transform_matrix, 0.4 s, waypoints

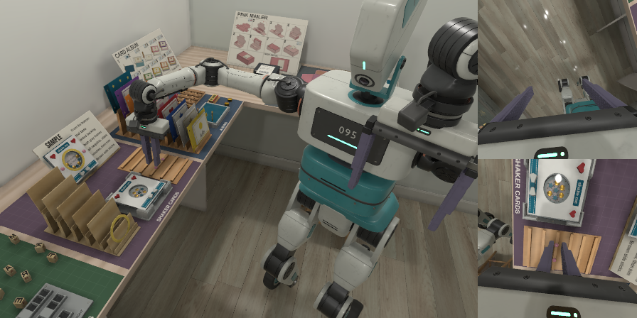R 395 -533 901, 0 -1 -100, 39 -92 1, 20. L 399 187 1219, 0 0 -100, 0 -100 0, 128. Base. Camera 874 231 1603, -61 -49 -62, -65 75 4
right matrix: 0.923 0.385 0.004 0.395 0.385 -0.923 -0.006 -0.533 0.001 0.007 -1.000 0.901; gripper: 0.020
left matrix: 1.000 0.001 0.000 0.399 0.001 -1.000 -0.001 0.187 0.000 0.001 -1.000 1.219; gripper: 0.128
base: 0.000 0.000 0.000

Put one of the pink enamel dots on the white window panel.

right matrix: 0.922 0.386 0.000 0.387 0.386 -0.922 -0.003 -0.535 -0.001 0.002 -1.000 0.887
left matrix: 1.000 0.001 0.000 0.399 0.001 -1.000 -0.001 0.187 0.000 0.001 -1.000 1.218
